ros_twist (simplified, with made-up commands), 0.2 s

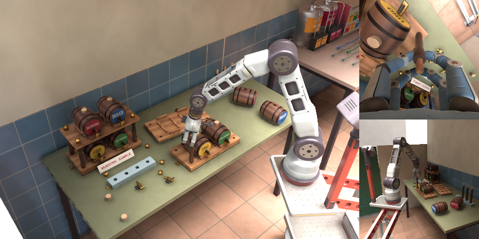R 800 -132 179, 17 -3 -98, 16 99 0, 16, tips 18 -15 145, 18 17 145, -18 5 142, -18 -5 142. Base. Camera 925 1134 1329, -5 -78 -63, -100 6 0

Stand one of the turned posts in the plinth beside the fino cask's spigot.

twist: {linear: {x: -0.003, y: -0.001, z: -0.006}, angular: {x: 0.00, y: 0.00, z: 0.00}}
gripper: {position: 0.001}
thumb: {thumb_x: -0.001, thumb_y: 0.010, thumb_z: -0.009}
index: {index_x: 0.000, index_y: -0.015, index_z: -0.014}
middle: {middle_x: 0.000, middle_y: -0.016, middle_z: -0.015}
ring: {ring_x: 0.000, ring_y: 0.015, ring_z: -0.013}
cmd_vel: {linear: {x: 0.000, y: 0.000}, angular: {z: 0.00}}
